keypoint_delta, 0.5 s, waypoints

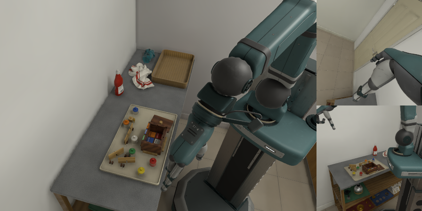R 86 474 270, 0 100 0, -74 0 -68, 72, tips 15 -12 123, 16 105 124, 6 43 74. Base. Camera 1047, 4 70 71, 100 -6 0

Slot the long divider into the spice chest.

R481524518483500485516499516t500516501i500483501m500501500 B500500500
